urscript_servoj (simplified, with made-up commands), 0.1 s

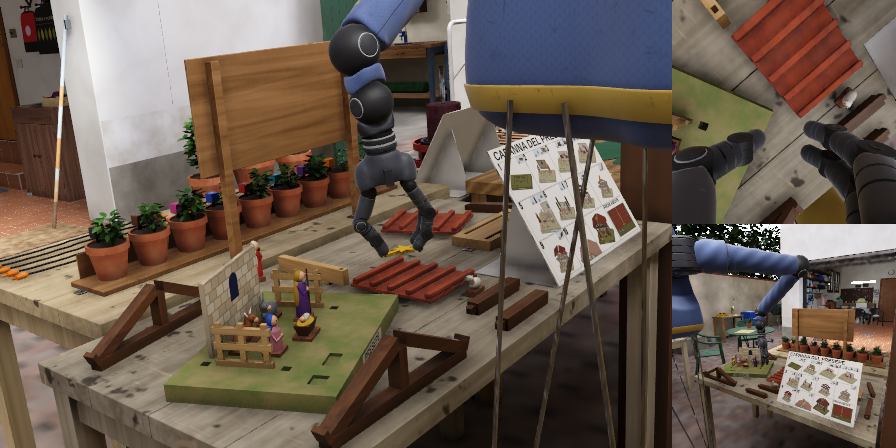R joints 93 25 -131 113 -59 -11 -57, 585 -157 139, -4 -13 -99, -61 -78 13, 42, tips 0 -33 176, 15 32 178, -15 31 178. Torso joints 912. Base. Camera -355 817 554, 73 -64 -26, -67 -73 -9
servoj([1.6230, 0.4322, -2.2880, 1.9806, -1.0373, -0.1873, -0.9981])
rq_move(185)
set_thumb([0.000, -0.033, 0.176])
set_index([0.015, 0.032, 0.178])
set_middle([-0.015, 0.031, 0.178])
set_torso([0.912])
set_base([0.000, 0.000, 0.0000])

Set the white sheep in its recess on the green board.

servoj([1.6325, 0.5011, -2.3444, 2.0292, -0.9824, -0.2450, -1.2797])
set_base([0.000, 0.000, -0.0001])
